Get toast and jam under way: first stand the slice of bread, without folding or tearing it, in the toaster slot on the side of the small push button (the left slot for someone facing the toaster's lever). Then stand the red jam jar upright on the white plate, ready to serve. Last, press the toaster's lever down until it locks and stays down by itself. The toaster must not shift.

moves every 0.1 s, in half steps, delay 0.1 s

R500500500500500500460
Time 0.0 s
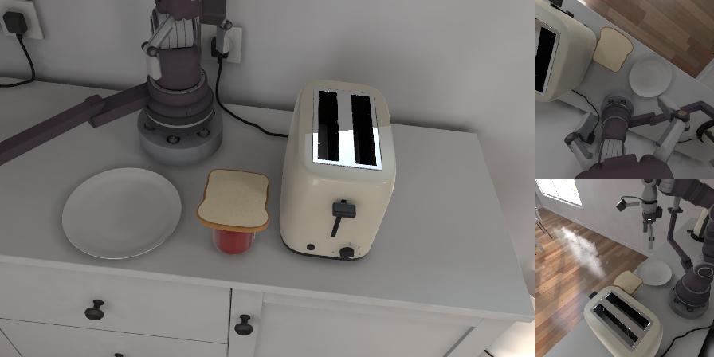C547 R485591385500600500424500435092e473560429

R499508496503502494460
R494524487509504485460
R490540478514508476460
R485552471518510469462
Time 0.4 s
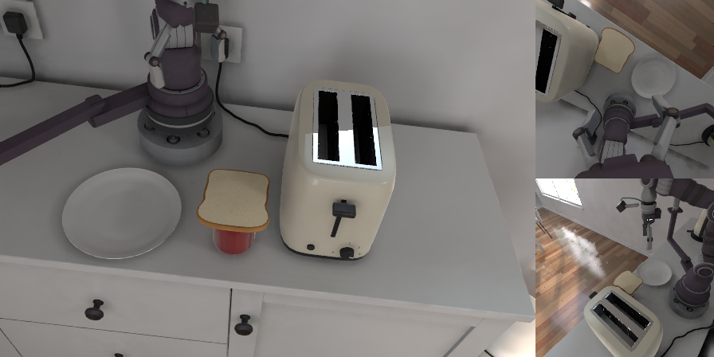C547 R484594384506600503423507436076e473560428

R484560467521512463500
R482570462524514456500
R483576458527516450500e445548409
R485580459528518448500e434560413
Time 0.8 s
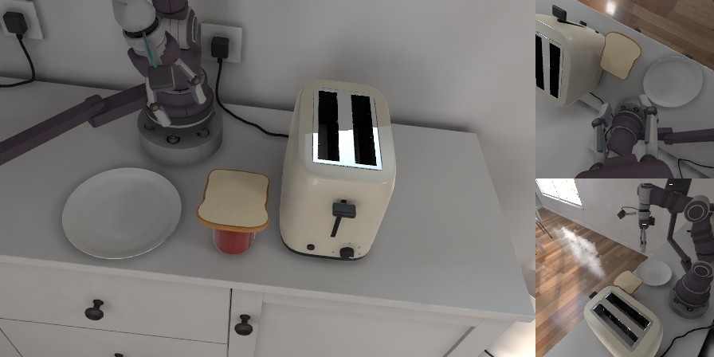C547 R481605377530594516424534445042e472564414

R487578461528518446500e437572422
R492580466528518448500
R496580469528518448500
R499580471528518448500
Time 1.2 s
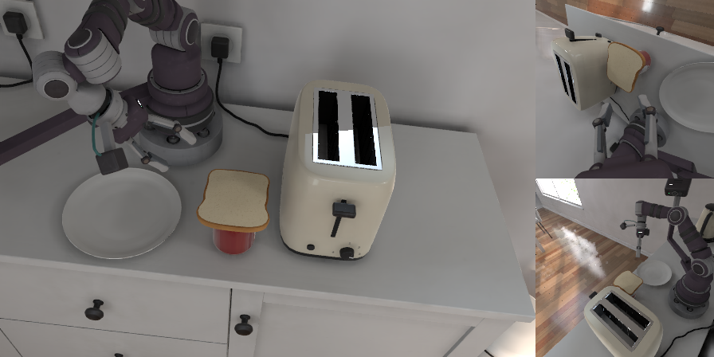C547 R479620371561575526435566462042e461576399

R503578474530518448500
R504578478529516450500
R506574481527514452500
R505560485521512463500
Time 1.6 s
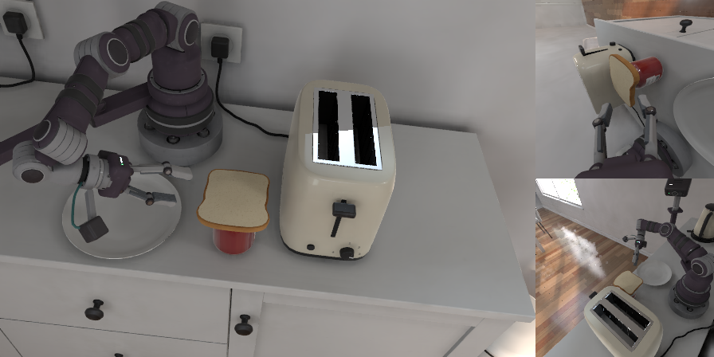C547 R479634366584545529458589482042e454596391

R504542489514508476500
R501522494508504489500
R500510498503502496500
hold
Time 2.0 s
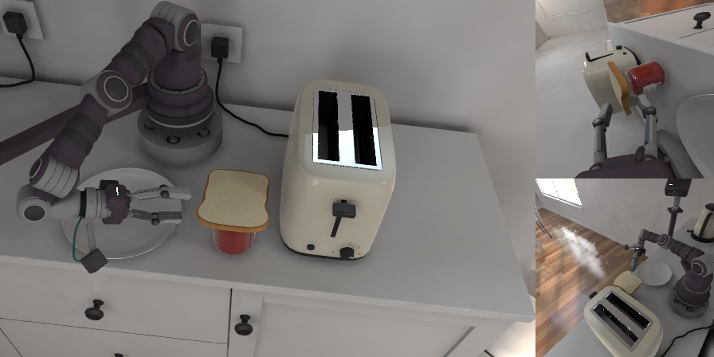C547 R480641364591529528472596492042e453611390

hold
R500500498500500500500
hold
R500500500
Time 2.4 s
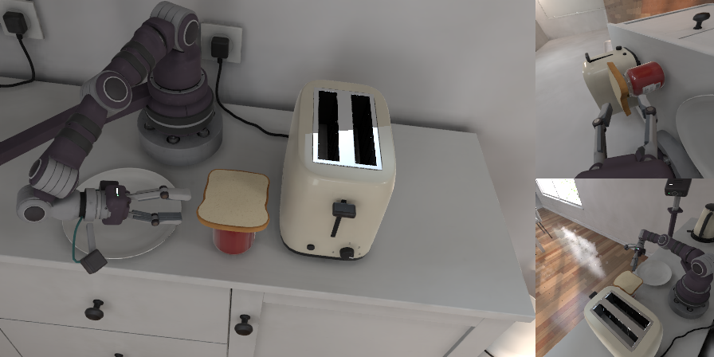C547 R480641364592529528472596492042e453611390

R502500500
R511502504501500496500
R525504509501500494500
R536506513504500491500
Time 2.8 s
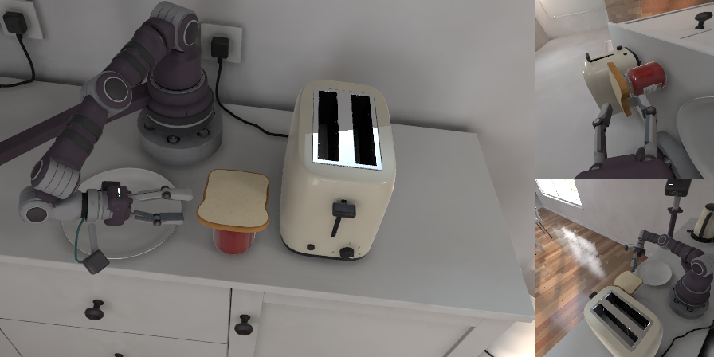C547 R481641365592528528473596492042e453611390

R542506514504500491500
R539506511504500491500
R531504510501500492500
R519502506
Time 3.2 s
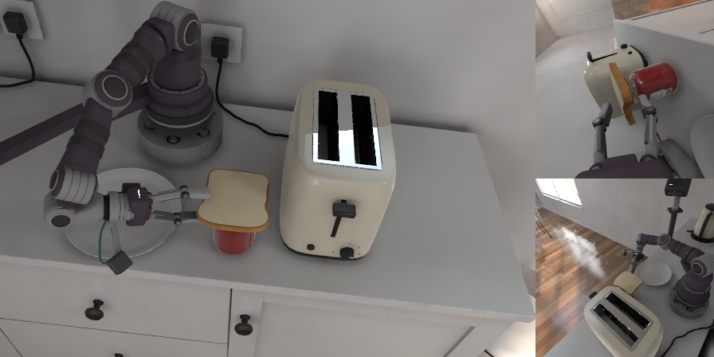C547 R488642367593522528479598494042e454611390

hold
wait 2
R500500500500500500466
hold
hold
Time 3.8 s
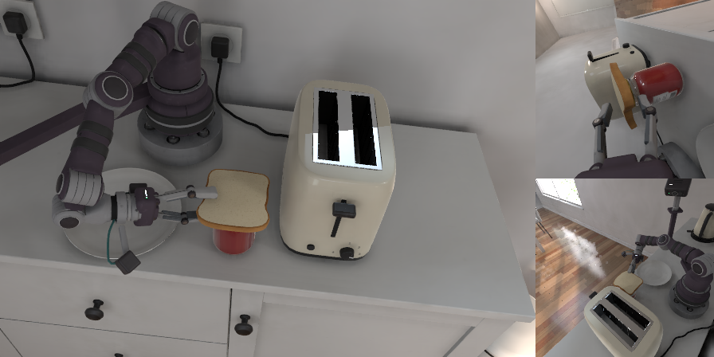C547 R490642367594521528480598494042e454611390

hold
hold
hold
hold
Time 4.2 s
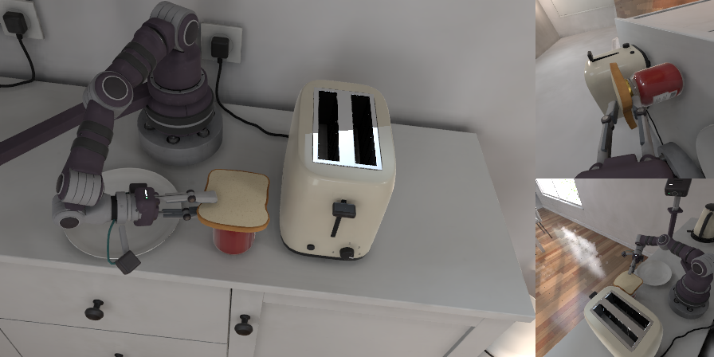C547 R490642367594521528480598494018e454611390

hold
R500498500
R500490500499498506500
R500478500496496513500
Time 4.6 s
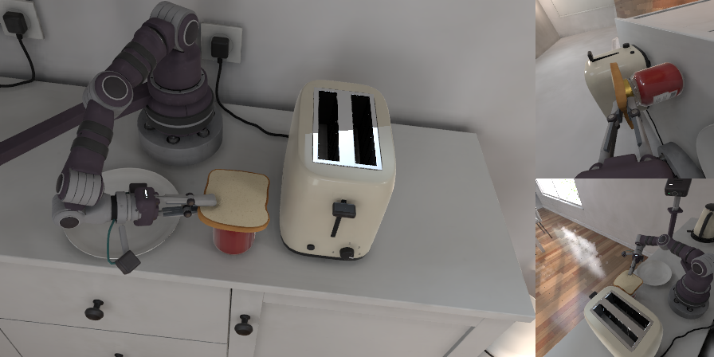C547 R490642367594521528480598494008e454611390

R504464503492492523500
R506456503488488530500
R506454503485486536500
R508456503483486536500
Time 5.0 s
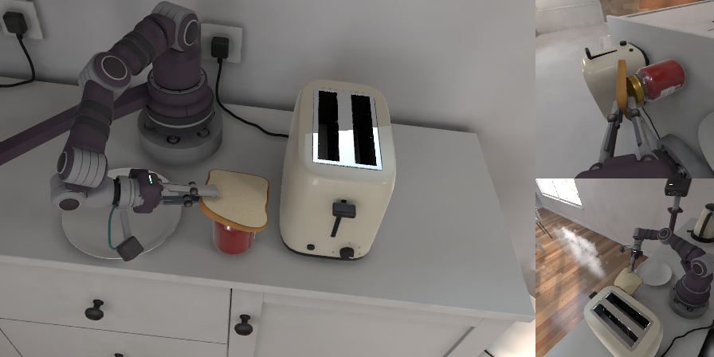C547 R491636368588536532466593487008e454604390

R508456503483486536500
R509456506485486536500
R515450509487488538500
R520442516489492539500
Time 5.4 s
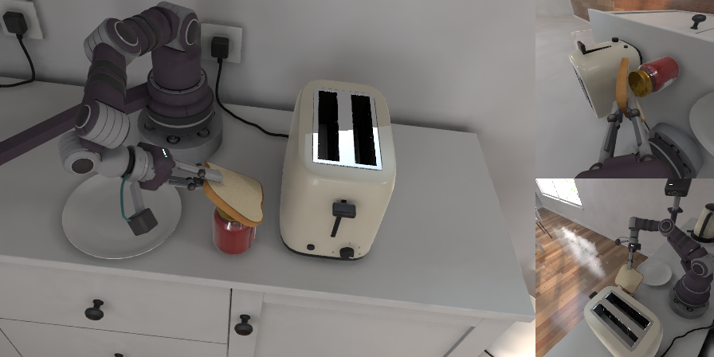C547 R492628368574558534447581475007e458591391

R532428528495500538500e528428538
R542416540502508535500e524426547
R548410547506514532500e527432554
R554410552509518528500e533438555
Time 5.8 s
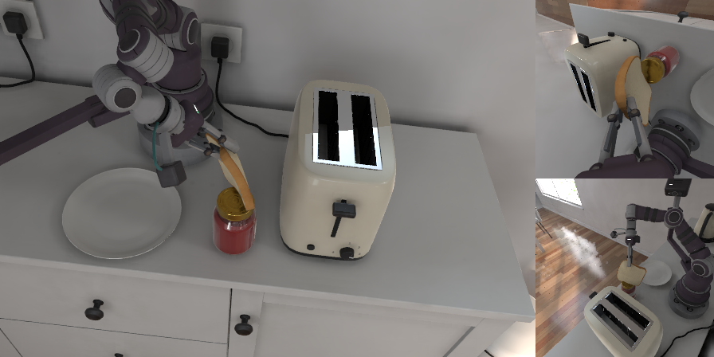C547 R498614373558575532429566474007e464578397

R555410555511522526500e539448556
R559414555514522525500
R564424552516524525500
R571438547516524525500
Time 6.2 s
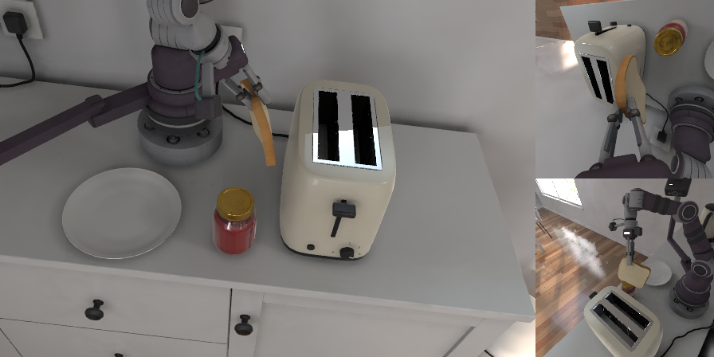C547 R508599383548582530416553488007e471568407

R576458540513524527500
R579476533512522524500
R581492525512520523500
R578500518513520521500
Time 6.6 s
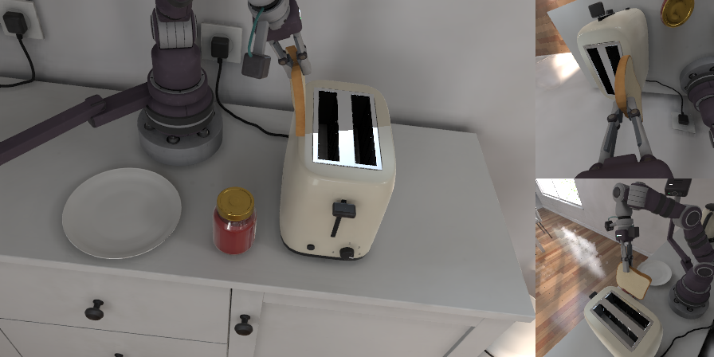C547 R522592390538587531408539504007e481567411

R567506514509516518500
R551506509506512513500e545530488
R530504505505508507500
hold
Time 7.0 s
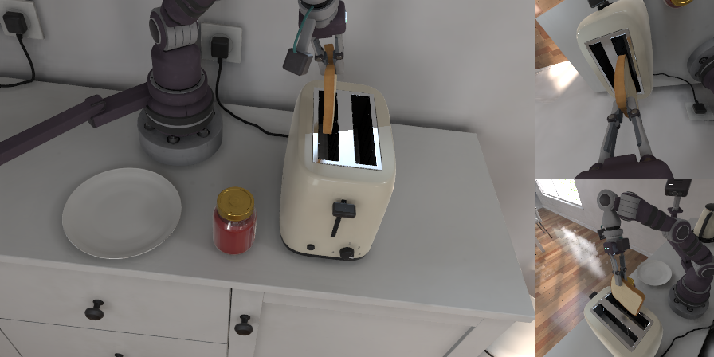C547 R533592393531589532405528514007e491572409

hold
R500500498500500500500
hold
hold
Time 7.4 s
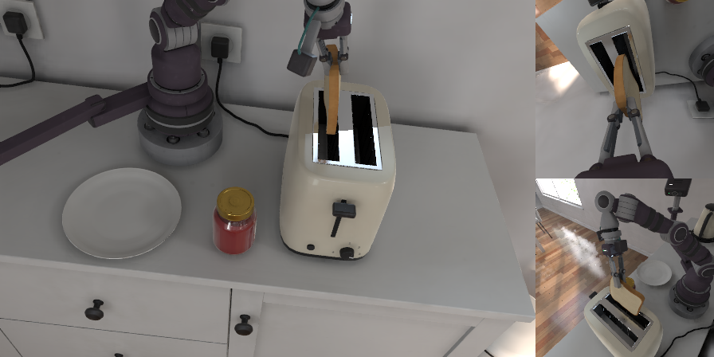C547 R534592393531589533405528516007e492573409

hold
hold
hold
hold
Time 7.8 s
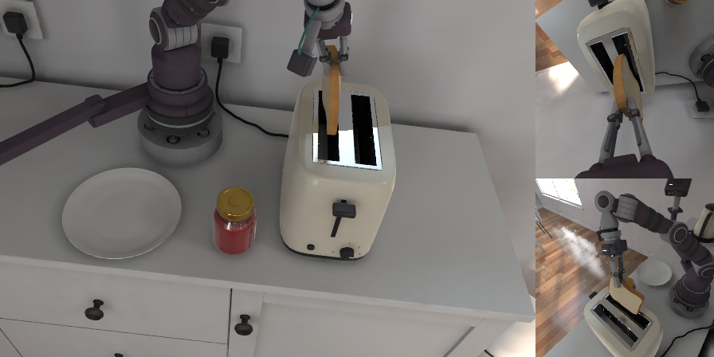C547 R534592392531589533405528516007e492573408

hold
hold
hold
hold
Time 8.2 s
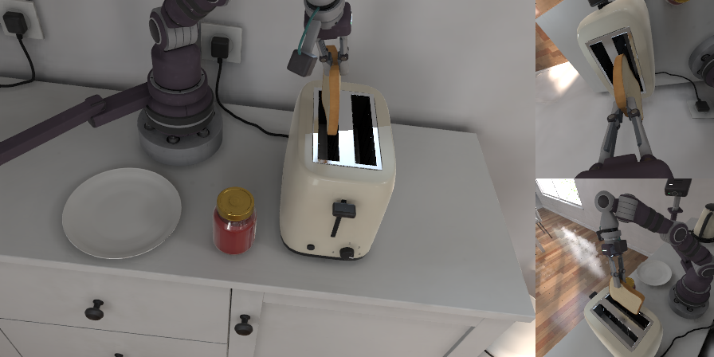C547 R534592392531589533405528516007e492573408

hold
hold
hold
hold
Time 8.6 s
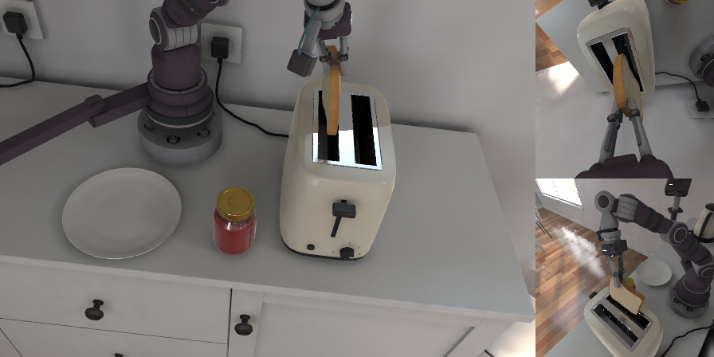C547 R534592392531589533405528516007e492573408

hold
hold
R502514500
R502528500500498502500
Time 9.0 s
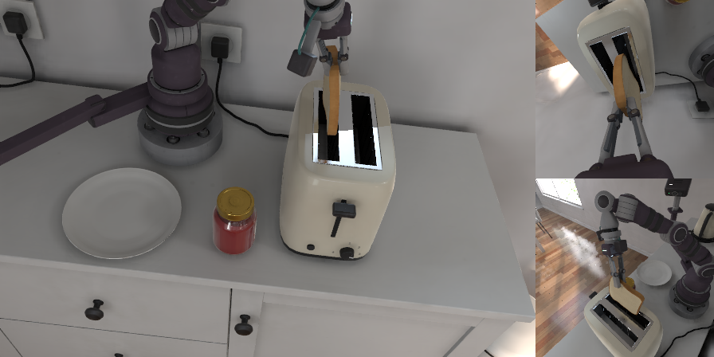C547 R534592392531589533405528516007e492573408

R502540500501498506500
R502542500501496508500
R504544501502496511500
R506546499501496514500
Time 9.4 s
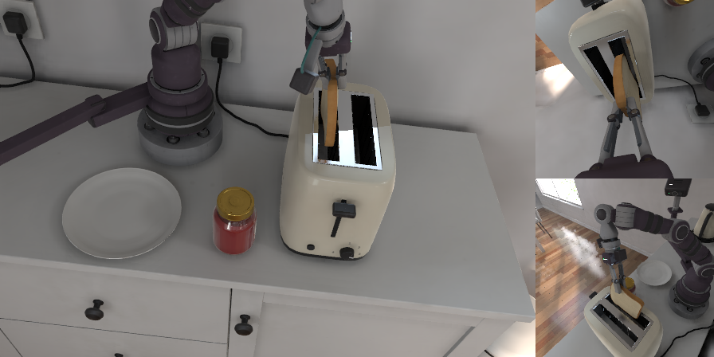C547 R534599393528590534404524514007e491572409

R508550499503496519500
R508550499502494521500
R508550499502494521500
R506550499500494520500
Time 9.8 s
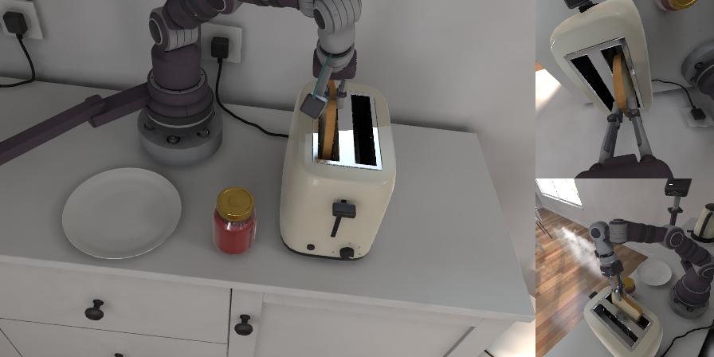C547 R536608393516592536402513512007e495575408

R504540501501494518500
R502530500501496514500
R502516500
hold
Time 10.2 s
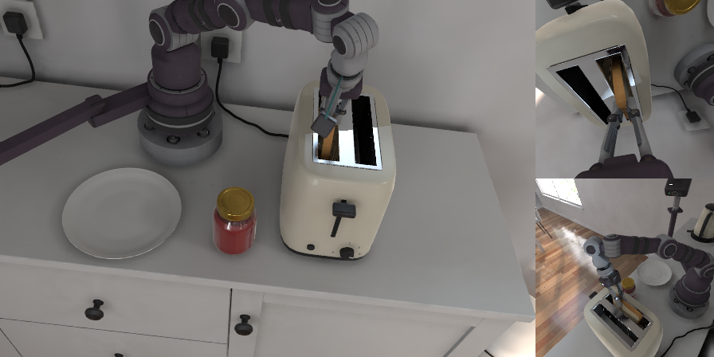C547 R536615392505593537400502509007e500581407

hold
hold
R500498500500500500540
R498492500500500500540
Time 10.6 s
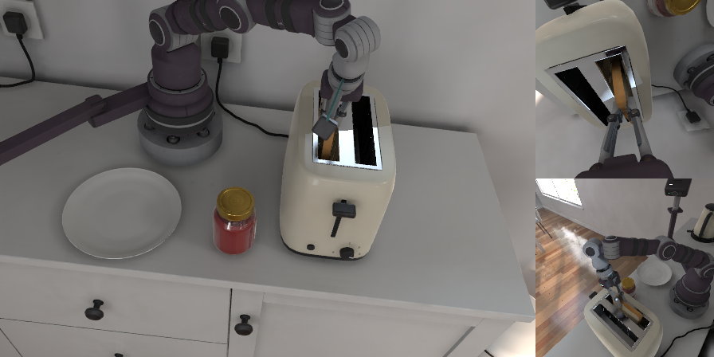C547 R536616392505593537400502509007e501581406

R492474499498500500540
R481458492496500499540
R454462475491504503540
R423478456485508503540
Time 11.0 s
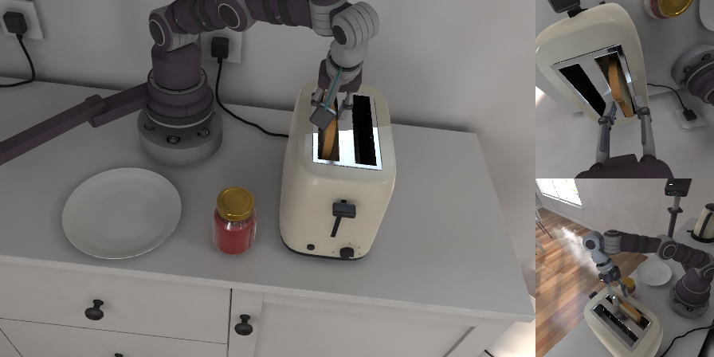C547 R534611392505593536400502509034e500581407

R403492442479510504540
R392500434475510506540
R392512434474510508536
R396526436472512507500
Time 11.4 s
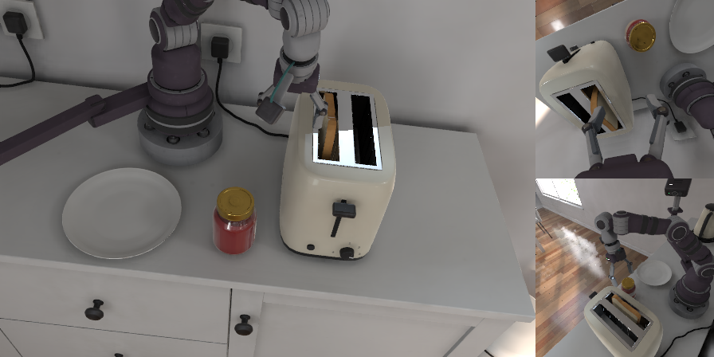C547 R517609381505597523401501515069e490572408

R414556448474512508500
R438588460477510506500
R465610477479508506500
R483616491481506505500e487502494
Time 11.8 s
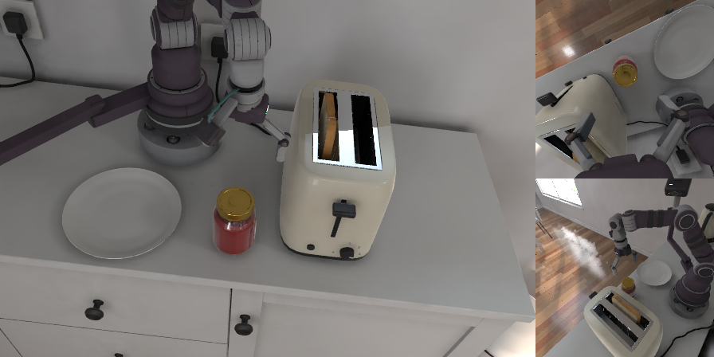C547 R503620372502600509402500521092e481567410

R494598499485504503500
R500574502492504501500
R502542502
R500518500498502500500
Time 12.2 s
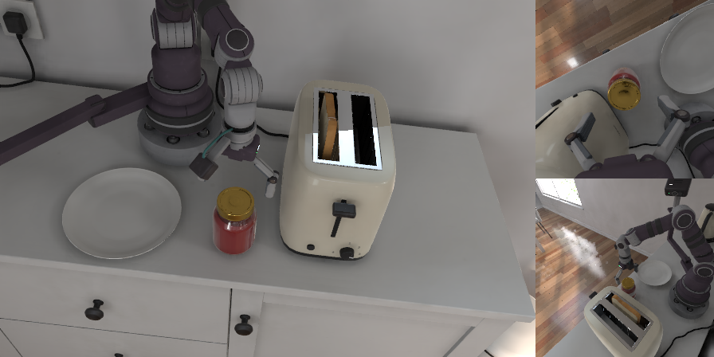C547 R502637372500600501403500524092e480568408

hold
hold
hold
R500520500
R500542500
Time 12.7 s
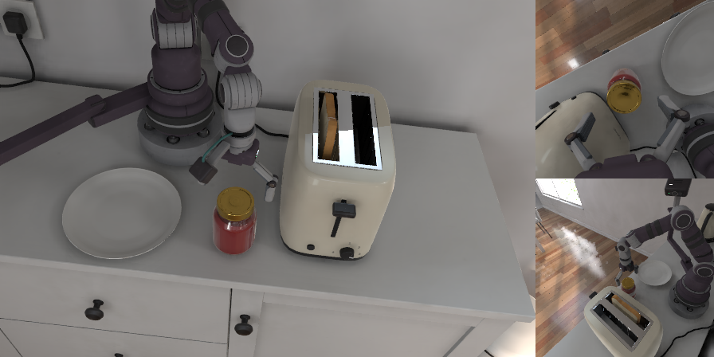C547 R502638372500600500403500525092e480569408

R500562502
R502568502
R502560500
R500548500
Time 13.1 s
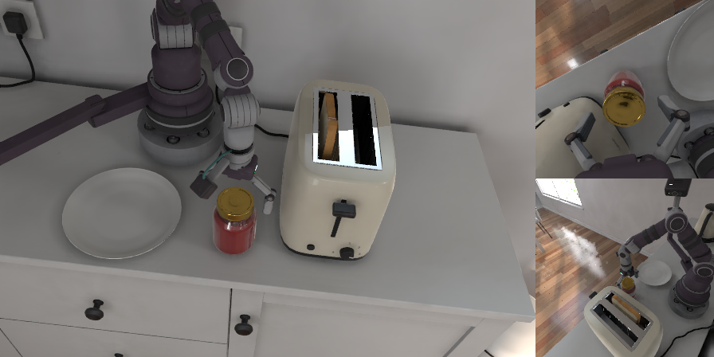C547 R502647372500600500403500525092e481572404

R500528500
hold
hold
hold
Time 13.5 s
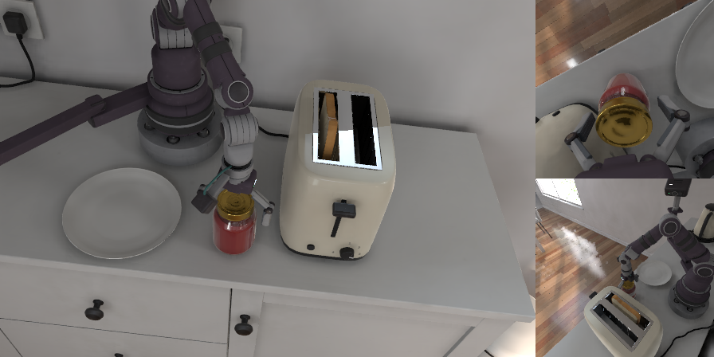C547 R502654372500600500403500525092e482575401

R500500500500500500460
R500500500500500500460
R500500500500500500460
hold
R500500500500500500460
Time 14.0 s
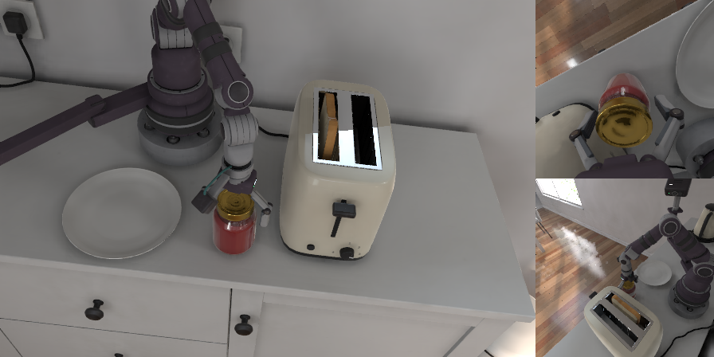C547 R502654372500600500403500525082e482575401

R500500500500500500460
R500500500500500500460
R500500500500500500490
R500496500500500500490
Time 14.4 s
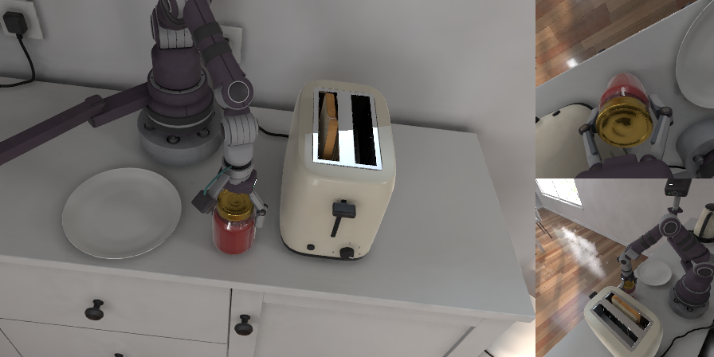C547 R502654372500600500403500525070e482575401

R498476500500500500490
R494454499
R468438498500506500500
R435436498500512500500
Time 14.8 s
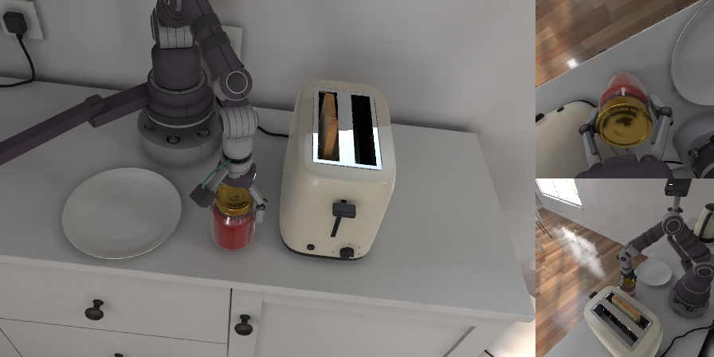C547 R501649372500600500403500525070e481573403

R403452499500520502500
R384472501500524502500
R375488508500526502500
R373494518500528500500
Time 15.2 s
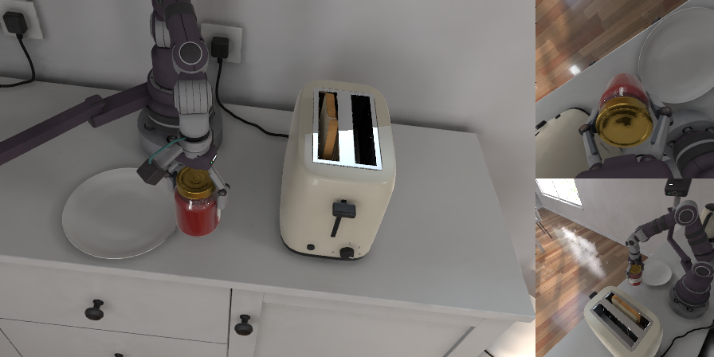C547 R484641372500600500407500536070e474567409

R375498528500528500500
R381504537500528500500
R396518538500526502500
R417530534502520502500
